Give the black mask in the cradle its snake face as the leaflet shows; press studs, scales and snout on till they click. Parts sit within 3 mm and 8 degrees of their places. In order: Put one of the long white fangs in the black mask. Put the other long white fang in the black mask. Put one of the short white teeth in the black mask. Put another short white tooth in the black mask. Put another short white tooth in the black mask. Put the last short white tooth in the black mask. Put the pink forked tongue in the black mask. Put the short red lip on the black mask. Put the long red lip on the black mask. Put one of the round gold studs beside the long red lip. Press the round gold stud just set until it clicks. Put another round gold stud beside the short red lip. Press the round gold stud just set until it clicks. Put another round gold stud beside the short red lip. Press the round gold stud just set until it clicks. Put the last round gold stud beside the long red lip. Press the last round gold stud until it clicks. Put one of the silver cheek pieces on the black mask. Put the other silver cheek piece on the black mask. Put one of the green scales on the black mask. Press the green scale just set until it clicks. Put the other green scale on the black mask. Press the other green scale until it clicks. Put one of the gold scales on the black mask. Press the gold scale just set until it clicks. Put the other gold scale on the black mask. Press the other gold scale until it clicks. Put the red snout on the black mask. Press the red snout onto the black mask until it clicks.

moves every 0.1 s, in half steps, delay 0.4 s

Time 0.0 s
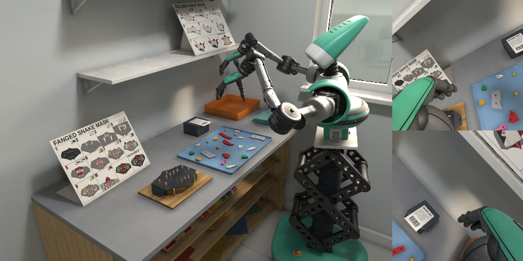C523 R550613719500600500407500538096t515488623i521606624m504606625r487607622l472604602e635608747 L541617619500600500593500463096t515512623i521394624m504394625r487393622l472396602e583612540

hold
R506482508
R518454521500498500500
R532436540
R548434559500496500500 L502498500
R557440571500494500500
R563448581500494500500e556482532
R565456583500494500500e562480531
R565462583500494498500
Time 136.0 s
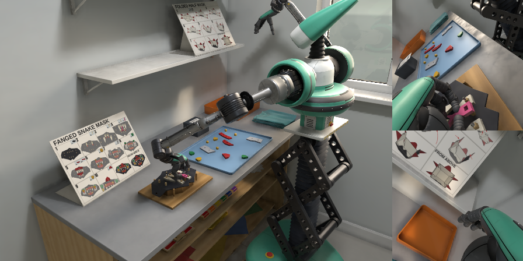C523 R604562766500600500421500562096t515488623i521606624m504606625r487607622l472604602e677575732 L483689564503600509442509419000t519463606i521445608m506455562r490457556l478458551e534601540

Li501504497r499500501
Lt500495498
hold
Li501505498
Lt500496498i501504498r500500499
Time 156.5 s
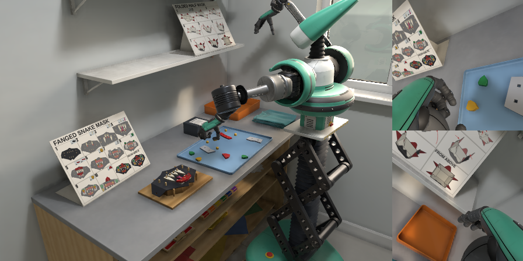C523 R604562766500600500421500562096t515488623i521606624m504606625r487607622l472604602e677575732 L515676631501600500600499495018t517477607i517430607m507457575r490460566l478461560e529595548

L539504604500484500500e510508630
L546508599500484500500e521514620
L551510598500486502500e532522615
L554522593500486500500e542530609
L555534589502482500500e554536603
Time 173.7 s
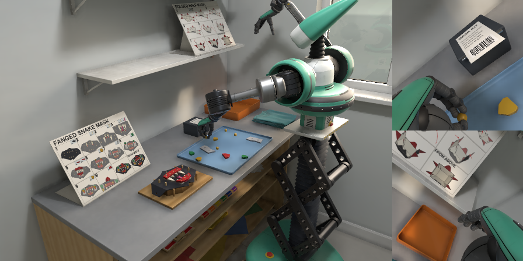C523 R604562766500600500421500562096t515488623i521606624m504606625r487607622l472604602e677575732 L512691674500600500581501442008t515466624i524444626m506443625r490460559l479460553e523609581

L465462403499502498500
L464476399r500499499
L462486399
L462494399
L463498397500502500500
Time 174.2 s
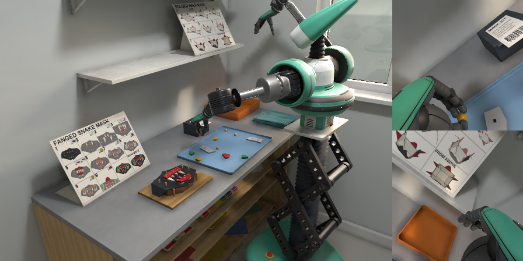C523 R604562766500600500421500562096t515488623i521606624m504606625r487607622l472604602e677575732 L504676651499600501581501441008t515466624i524444626m506443624r490459557l478459552e526600555

L463500397
L461500396e552484447
L460500398e550490452
L460500398e547492458
L460500398
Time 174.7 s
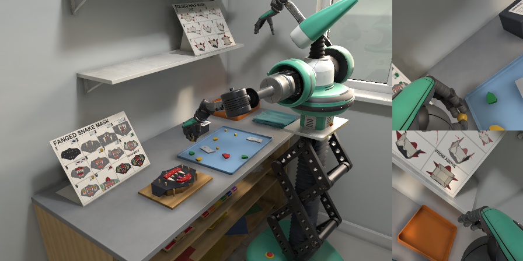C523 R604562766500600500421500562096t515488623i521606624m504606625r487607622l472604602e677575732 L494673624500600500580500440008t515466624i524444626m506443625r490458556l478458551e539594533

L462502399500502500500
L466516401500502500500
L468526416
L481540448
L492546480
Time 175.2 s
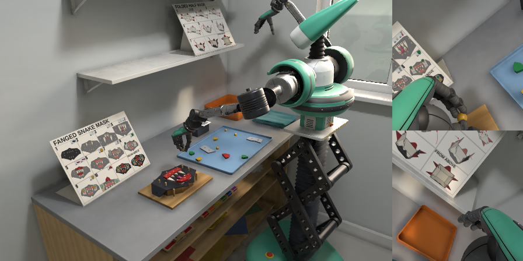C523 R604561766500600500421500562096t515488623i521606624m504606625r487607622l472604602e676574732 L483672597500600500580500440008t515466624i524444626m506443625r490458556l478458551e552590521

L499532498
hold
hold
hold
L500506500
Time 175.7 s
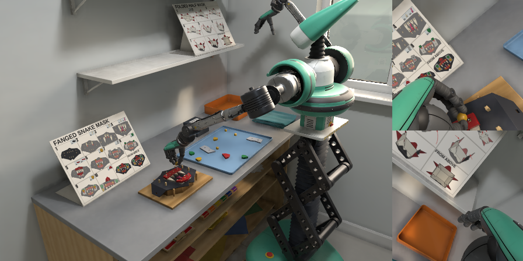C523 R604562766500600500421500562096t515488623i521606624m504606625r487607622l472604602e677575732 L477680579500600500579500439008t515466624i524444626m506443625r490458556l478458551e553589520

L500512500
L500514502
L500512502t501488496i499507498r500499499l500500499
L500508500
hold
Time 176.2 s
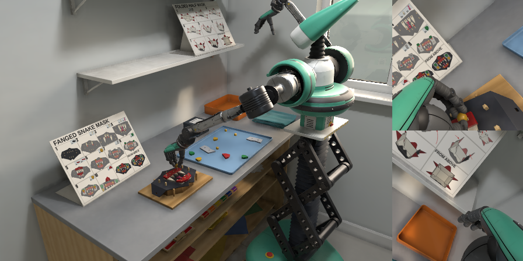C523 R604562766500600500421500562096t515488623i521606624m504606625r487607622l472604602e677575732 L477682579500600500579500439008t515466624i524444626m506443625r490458556l478458551e552589521

hold
hold
Lt501491497i499505498m500504499
L502500499t500497499i500502499m500501499
Lt500501500i500499500m500499500
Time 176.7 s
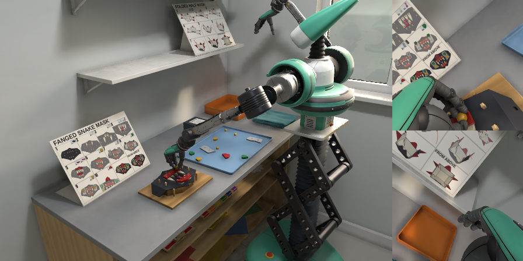C523 R604562766500600500421500562096t515488623i521606624m504606625r487607622l472604602e677575732 L477685579500600500579500439007t515466624i524444626m506443624r490457556l478458551e551590522

Lt500501500i500498500m500499500
Lt500502500i499498500m500498500
L500498500t500502500i500497500m500497500
L500490500t500504500i500496500m500496500
L500478500t500502500
